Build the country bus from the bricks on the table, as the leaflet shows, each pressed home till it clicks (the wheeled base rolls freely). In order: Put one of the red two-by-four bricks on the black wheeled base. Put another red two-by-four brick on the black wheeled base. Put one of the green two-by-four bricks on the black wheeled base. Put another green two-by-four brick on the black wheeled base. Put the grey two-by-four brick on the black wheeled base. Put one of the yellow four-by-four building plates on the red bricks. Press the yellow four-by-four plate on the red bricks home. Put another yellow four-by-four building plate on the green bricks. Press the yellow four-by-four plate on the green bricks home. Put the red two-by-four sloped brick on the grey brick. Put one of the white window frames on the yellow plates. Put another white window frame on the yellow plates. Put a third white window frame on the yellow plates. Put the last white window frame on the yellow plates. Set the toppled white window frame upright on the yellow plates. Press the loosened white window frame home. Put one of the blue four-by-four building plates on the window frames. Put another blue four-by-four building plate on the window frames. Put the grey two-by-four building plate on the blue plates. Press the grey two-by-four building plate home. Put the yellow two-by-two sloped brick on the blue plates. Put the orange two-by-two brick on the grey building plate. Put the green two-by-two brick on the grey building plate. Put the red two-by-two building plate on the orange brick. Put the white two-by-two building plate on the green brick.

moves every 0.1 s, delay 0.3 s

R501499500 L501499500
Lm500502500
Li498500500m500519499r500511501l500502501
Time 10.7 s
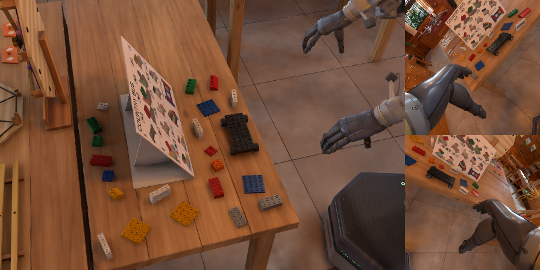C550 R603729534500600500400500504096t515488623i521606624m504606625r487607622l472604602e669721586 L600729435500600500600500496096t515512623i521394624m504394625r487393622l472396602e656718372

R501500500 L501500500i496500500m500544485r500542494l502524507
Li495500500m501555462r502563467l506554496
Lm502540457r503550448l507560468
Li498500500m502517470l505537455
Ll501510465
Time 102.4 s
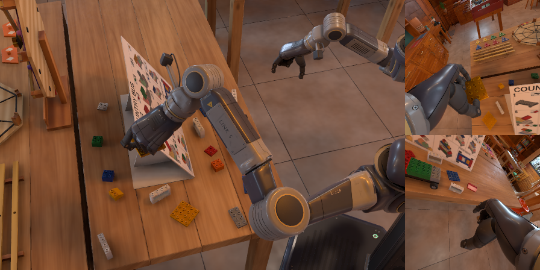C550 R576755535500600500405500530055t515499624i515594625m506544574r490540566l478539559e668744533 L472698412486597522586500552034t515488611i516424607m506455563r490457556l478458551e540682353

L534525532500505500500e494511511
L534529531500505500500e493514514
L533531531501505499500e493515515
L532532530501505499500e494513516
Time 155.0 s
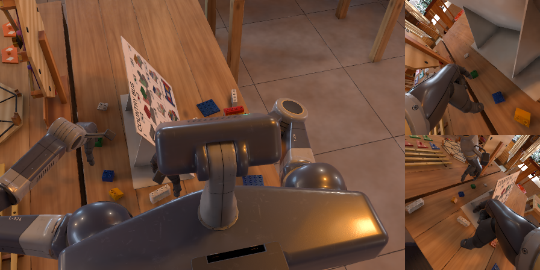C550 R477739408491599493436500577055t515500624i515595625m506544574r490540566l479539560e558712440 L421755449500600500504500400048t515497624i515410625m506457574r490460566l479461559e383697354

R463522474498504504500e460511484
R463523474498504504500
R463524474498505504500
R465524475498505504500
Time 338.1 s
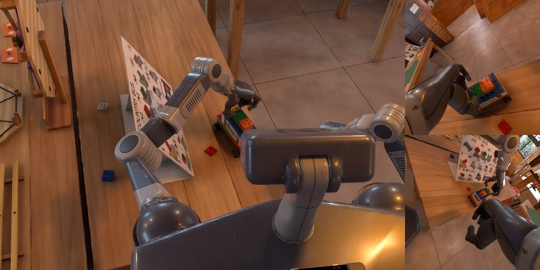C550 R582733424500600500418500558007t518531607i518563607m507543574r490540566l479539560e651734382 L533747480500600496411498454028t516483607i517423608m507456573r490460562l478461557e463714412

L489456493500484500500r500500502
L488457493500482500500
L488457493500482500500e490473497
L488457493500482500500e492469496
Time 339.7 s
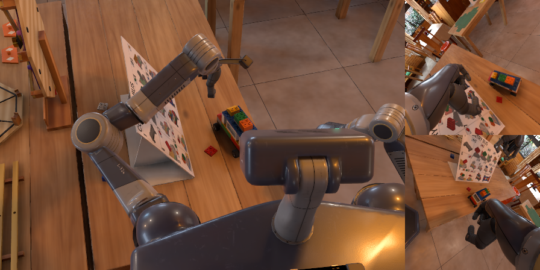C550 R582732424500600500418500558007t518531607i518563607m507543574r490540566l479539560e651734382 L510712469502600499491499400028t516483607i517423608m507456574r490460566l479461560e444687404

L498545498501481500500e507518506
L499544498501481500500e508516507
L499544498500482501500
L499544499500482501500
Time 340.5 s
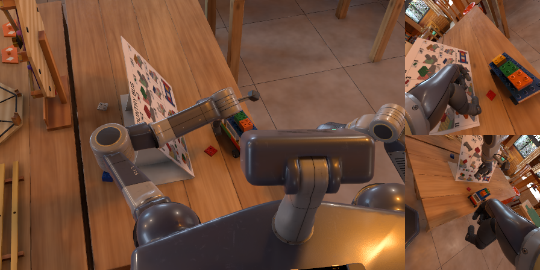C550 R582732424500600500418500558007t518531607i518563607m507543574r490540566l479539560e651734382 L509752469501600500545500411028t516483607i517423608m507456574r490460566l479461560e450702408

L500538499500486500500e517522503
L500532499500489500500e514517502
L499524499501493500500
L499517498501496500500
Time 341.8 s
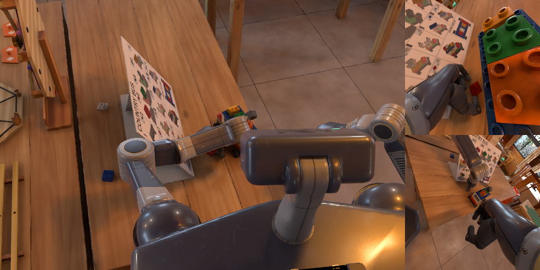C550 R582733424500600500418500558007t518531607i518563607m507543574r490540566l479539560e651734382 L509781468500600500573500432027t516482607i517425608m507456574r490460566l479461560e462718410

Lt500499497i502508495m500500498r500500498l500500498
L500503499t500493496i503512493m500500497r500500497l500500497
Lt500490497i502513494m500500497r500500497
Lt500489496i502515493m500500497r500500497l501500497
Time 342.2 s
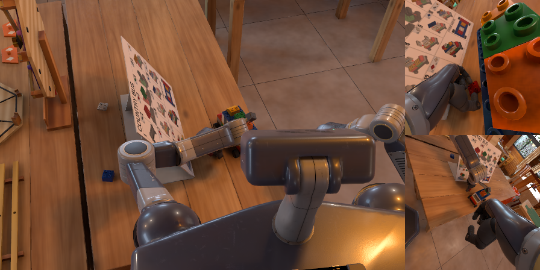C550 R582732424500600500418500558007t518531607i518563607m507543574r490540566l479539560e651734382 L509783469500600501573501432015t517475607i517433609m507456574r490460566l479461560e462719410

L500501499t501488496i502517493m500500497r500500497
L499499498m500500497r500500497l501499498
L499495498m500500497r500500497l500500498
L500491499500501500500
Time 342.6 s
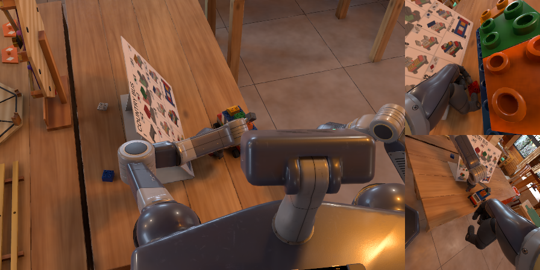C550 R582733424500600500418500558007t518531607i518563607m507543574r490540566l479539560e651734382 L509783469500600501573500432016t517475606i518433608m507456570r490460562l479461556e462719410

L500487499500502500500t500487494m500500497r500499498l500500498
L499485499500505500500e495490501
L499484499500509500500
L500483499500513500500m500499498r499499499l500499499
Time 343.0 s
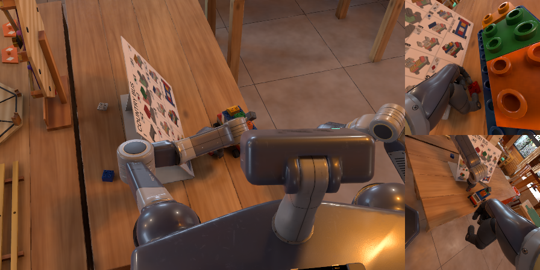C550 R582733424500600500418500558007t518531607i518563607m507543574r490540566l479539560e651734382 L509781469500600500573500431016t518476608i517434609m507456567r491460559l479461554e461719410

L500481499500516500500
L500478499500518500500
L500476500500519500500r500499499l500499499e482484494
L501476499500519499500e482484493
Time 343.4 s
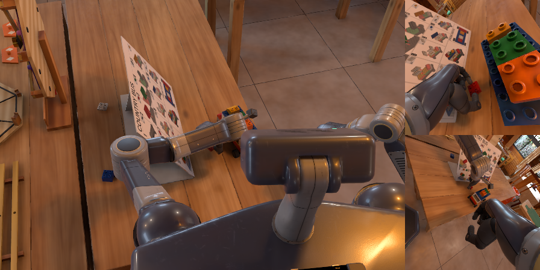C550 R582733424500600500418500558007t518531607i518563607m507543574r490540566l479539560e651734382 L509775469500600500563500423016t518476608i517434609m507456564r490459558l479460552e457714410

L501476499500519499500e484485493
L502476499500519500500
L502475500500519500500
L503475500500518500500
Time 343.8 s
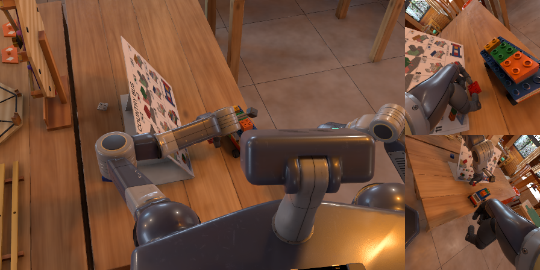C550 R582733424500600500418500558007t518531607i518563607m507543574r490540566l479539560e651734382 L509765469500600500540500408016t518476608i517434609m507455563r490458556l478459551e450708407

L504476500500518500500
L505477500500519499500
L506477500500519499500e493491495
L507477500500519500500e495488497
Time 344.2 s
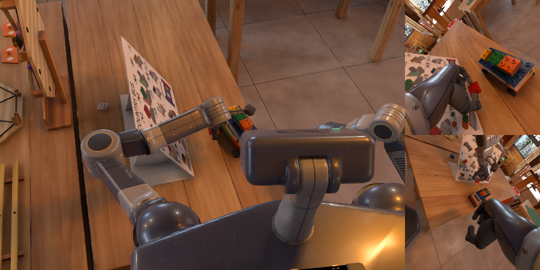C550 R582732424500600500418500558007t518531607i518563607m507543574r490540566l479539560e651734382 L510754469499600500512500401016t518476608i517434609m507455563r490458556l478459551e444703404

L510478500500519500500
L514482501500518500500
L518485502500518500500
L520491502500519500500
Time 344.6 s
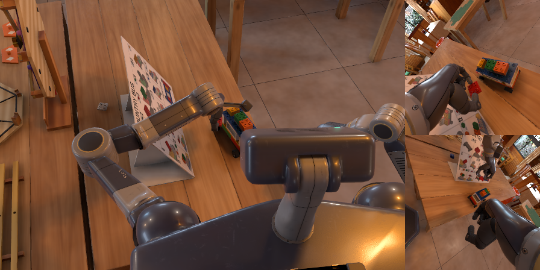C550 R582732424500600500418500558007t518531607i518563607m507543574r490540566l479539560e651734382 L513744469500600500483500401016t518476608i517434609m507455563r490458556l478459551e441698402

L522497502500519499500
L523503502500519499500
L522506502500519500500e514506509
L520508502500519500500
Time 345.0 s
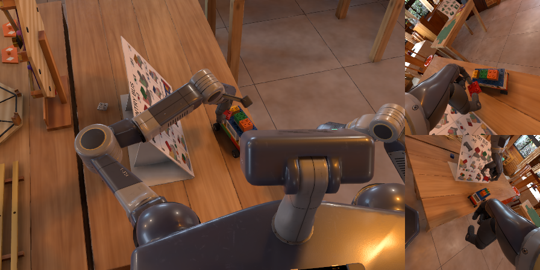C550 R582732424500600500418500558007t518531607i518563607m507543574r490540566l479539560e651734382 L521738470499600500456500410016t518476608i517434609m507455563r490458556l478459551e444698404

L517509502500518500500
L514510501501518500500t498487493i503516491r500499499
L511511500501518500500
L507510500500516499500
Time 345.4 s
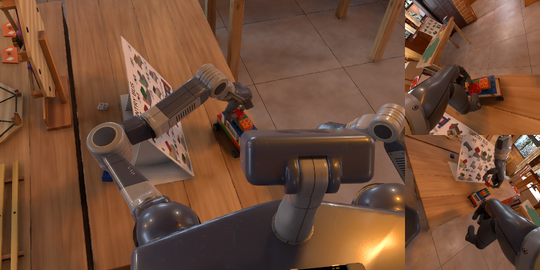C550 R582733424500600500418500558007t518531607i518563607m507543574r490540566l479539560e651734382 L530741472500600500433499426016t518476608i517434609m507455563r490458556l478459551e450701408

L504509500500512499500
L502508499501508500500
L501507499500504500500
L500504499500502500500
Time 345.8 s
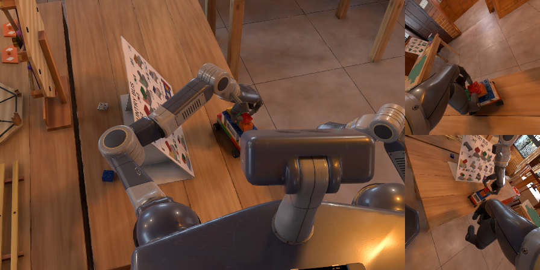C550 R582733424500600500418500558007t518531607i518563607m507543574r490540566l479539560e651734382 L536745472500600500416500446016t517476608i517434609m507455563r490457556l478459551e455707410

hold
hold
hold
L499500500498499499500
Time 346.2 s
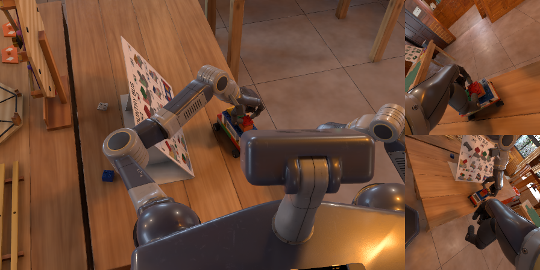C550 R582733424500600500418500558007t518531607i518563607m507543574r490540566l479539560e651734382 L536748473500600500412500453016t517475608i517434609m507455563r490457556l478459551e456709410

L499500501496499499500
L499501501495499499500
L499501501495499499500
L499501500497499499500
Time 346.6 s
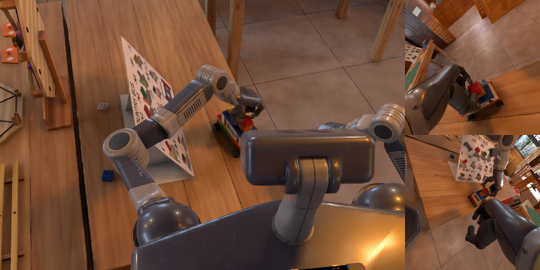C550 R582733424500600500418500558007t518531607i518563607m507543574r490540566l479539560e651734382 L536749473501600498412500453016t517475608i517434609m507455563r490457556l478459551e457709410

hold
L499500499
L499501499
L500503499e500498500
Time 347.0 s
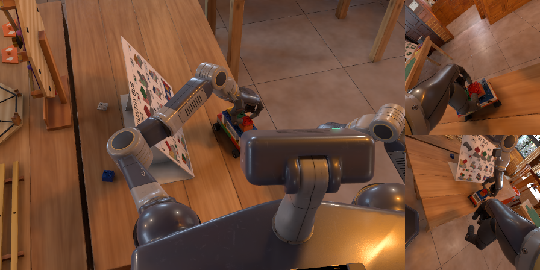C550 R582733424500600500418500558007t518531607i518563607m507543574r490540566l479539560e651734382 L536749473502600492412498452016t517475608i517434609m507455563r490457556l478459551e459710411

L500504499
L499505499
L499508499
L499510499t500488494
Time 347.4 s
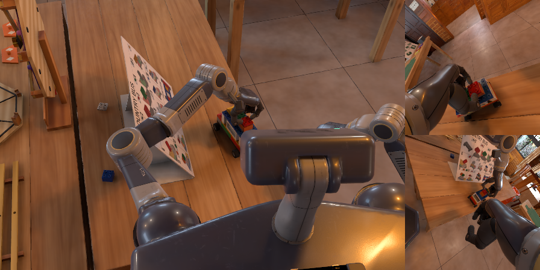C550 R582732424500600500418500558007t518531607i518563607m507543574r490540566l479539560e651734382 L536750473502600493412498452016t517476607i517434609m507455563r490457556l478459551e458709411

L500511499500500500500
L500510499499500501500
L500509499498500502500
hold
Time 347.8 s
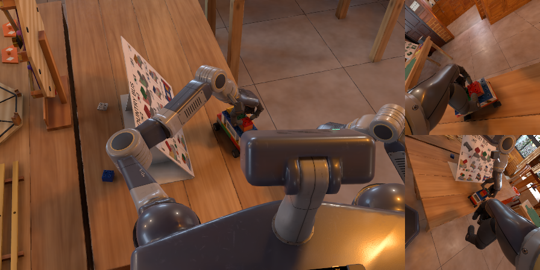C550 R582732424500600500418500558007t518531607i518563607m507543574r490540566l479539560e651734382 L536751473503600493412499452016t517475607i517434608m507455563r490457556l478459551e458710411

hold
hold
L500504499t501491497i502512495
L500500499t500497499i500504499
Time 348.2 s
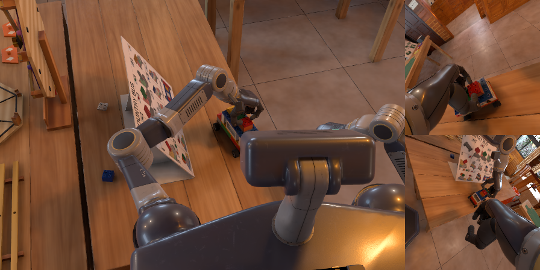C550 R582732424500600500418500558007t518531607i518563607m507543574r490540566l479539560e651734382 L536751473501600492413498452016t517476606i517434608m507455563r490457556l478459551e459710411

L500499499t500501500i500499500
Lt500503500i500498500
Lt500505501i500496500
Lt499505500i499494500m500500501r500500501
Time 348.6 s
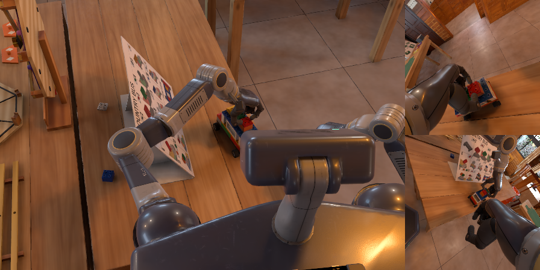C550 R582733424500600500418500558007t518531607i518563607m507543574r490540566l479539560e651734382 L536751474501600492412497452016t517476607i517434608m507455563r490457556l478459551e459709412

L499496498t499504500i499492500m500501505r500501502l501502503
L499493499t499502499m500500506r500502506l501502505
L499486499m500500506r500501504l500501504
L498478498m500500506r500501506l500500502
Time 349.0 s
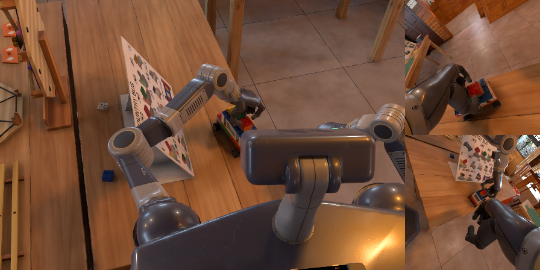C550 R582732424500600500418500558007t518531607i518563607m507543574r490540566l479539560e651734382 L537751473501600492413497452024t516481607i517428608m507455564r490457556l478459551e459709412

L494469493m500501505r500501505l500500502e494482500
L488463486501500500500
L478466477l500500502
L469473469501500500500r500500501l500500502
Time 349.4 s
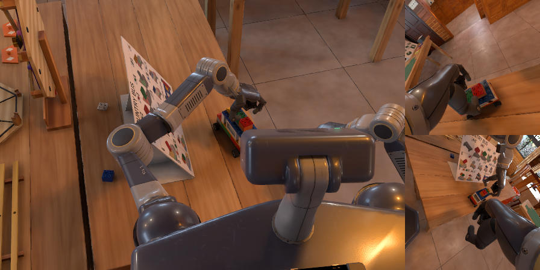C550 R582733424500600500418500558007t518531607i518563607m507543574r490540566l479539560e651734382 L536744473501600492413497452028t516482606i516424608m507456572r490459563l478460556e459707412

L464482464
L462489461e461501471
L462494460500500500500l501500501e462503467
L462497460501501500500e465508464
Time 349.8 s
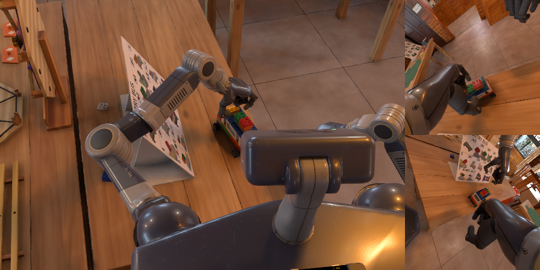C550 R582732424500600500418500558007t518531607i518563607m507543574r490540566l479539560e652734382 L526730462501600494413498451027t516482606i516424608m507457574r490460566l478461558e448701407

L462500461e468510462
L462501461500500500500
L462502460500500501500
L462502460501500501500
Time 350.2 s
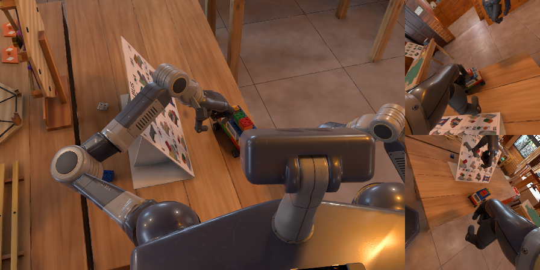C550 R582732424500600500418500558007t518531607i518563607m507543574r490540566l479539560e651734382 L509728446501600496412499452027t516482606i516424608m507457574r490460566l479461559e431703393

L462503460e481515450
L462504461e485515448
L462504461500501500500e490516447
L462504461501501500500e495517446
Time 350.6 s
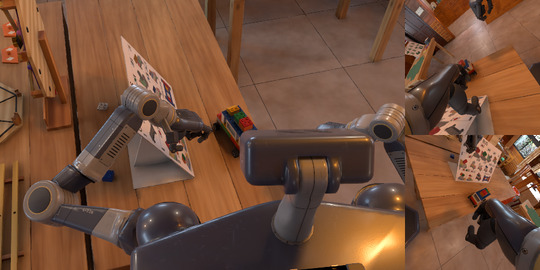C550 R582732424500600500418500558007t518531607i518563607m507543574r490540566l479539560e651734382 L493729429500600497413499451027t516482606i516424608m507457574r490460566l479461559e420708373

L462503461e500518447
L463503461500500500500e505517449
L466503464500500500500e508515454
L471503469501501500500e510513462
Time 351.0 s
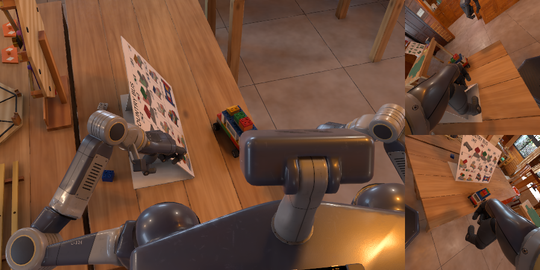C550 R581732424500600500418500558007t518531607i518563607m507543574r490540566l479539560e651734382 L474731410500600499412500452027t516482606i516424608m507457574r490460566l479461559e415717344

L478503477e509509473
L485502485
L492501492
hold
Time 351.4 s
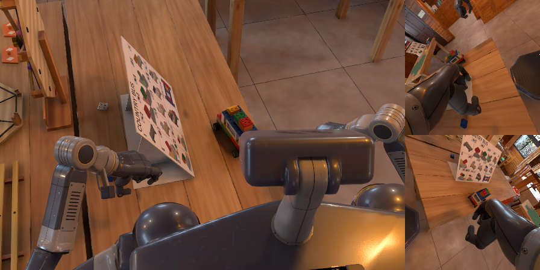C550 R581732424500600500418500558007t518531607i518563607m507543574r490540566l479539560e651734382 L462732398500600501412500452027t516482606i516424608m507457574r490460566l479461559e418722329

hold
hold
hold
hold
B499495505
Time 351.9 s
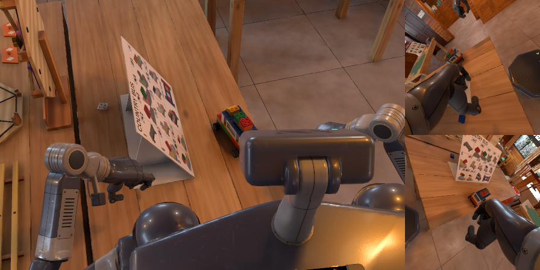C550 R581732424500600500418500558007t518531607i518563607m507543574r490540566l479539560e651734382 L459732395500600500412500452027t516482606i516424608m507457574r490460566l479461559e420724324

B497487514
B494477524
B492468533
B490460542
B489452550
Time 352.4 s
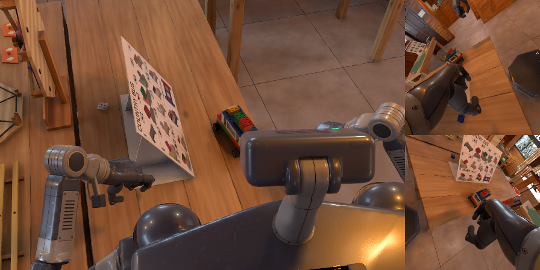C550 R581732425501600500417501556007t518531607i518563607m507543574r490540566l479539560e653734384 L459733394500600500413500450027t516482606i516424608m507457574r490460566l479461559e423724322

B488446557
B488441562
B487437566
B487434568
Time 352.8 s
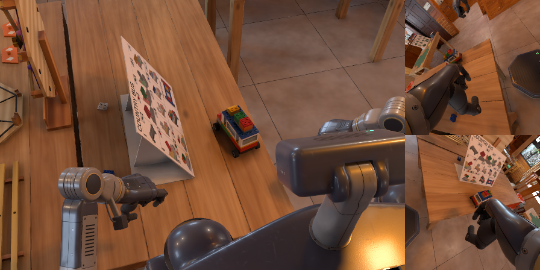C550 R587732427500600500411500546007t518531607i518563607m507543574r490540566l479539560e663734395 L470732381500600500420500440027t516482606i516424608m507457574r490460566l479461559e442724305

B487433570
B487433570
B486435568
B487438565
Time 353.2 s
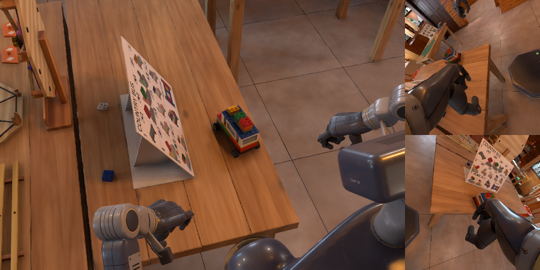C550 R595732432500600500404500527007t518531607i518563607m507543574r490540566l479539560e675734416 L489733364500600500433500426027t516482606i516424608m507457574r490460566l479461559e476724285

B488443561
B489448555
B490455547
B491463539
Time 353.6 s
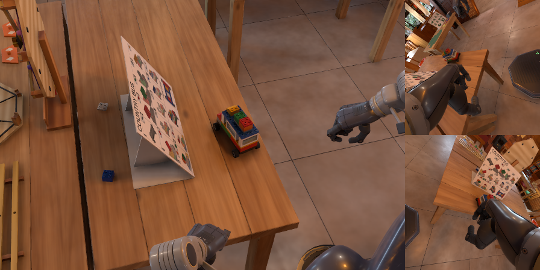C550 R602732440500600500400500507007t518531607i518563607m507543574r490540566l479539560e683734440 L512732351500600500450500413027t516482606i516424608m507457574r490460566l479461559e516724271

B493471531
B495480521
B497490511
B499496504
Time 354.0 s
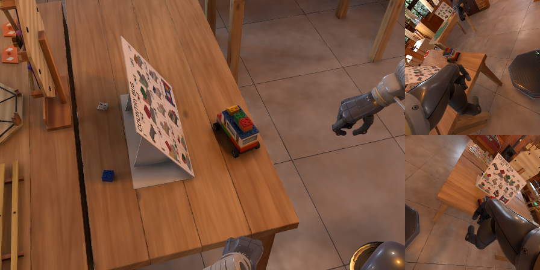C550 R605733446500600500400500492007t518531607i518563607m507543574r490540566l479539560e686734458 L530732345500600500463500407027t516482606i516424608m507457574r490460566l479461559e545724266

B501497503
B502493506
B502488509
B503484513
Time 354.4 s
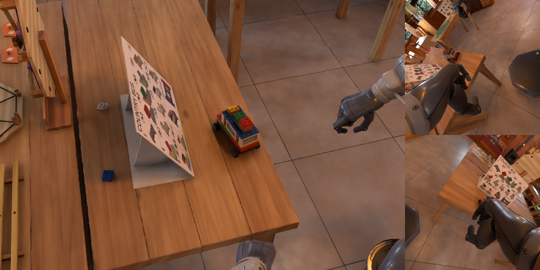C550 R606733448500600500401500488007t518531607i518563607m507543574r490540566l479539560e686734463 L535732344500600500467500405027t516482606i516424608m507457574r490460566l479461559e554724265

B504480516
B505476519
B505473522
B506469526
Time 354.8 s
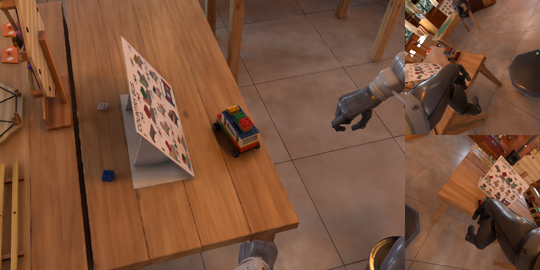C550 R605732450500600500401500485007t518531607i518563607m507543574r490540566l479539560e685734468 L537733345500600500470500405027t516482606i516424608m507457574r490460566l479461559e558724267

B507466529
B508462531
B509459534
B510455537
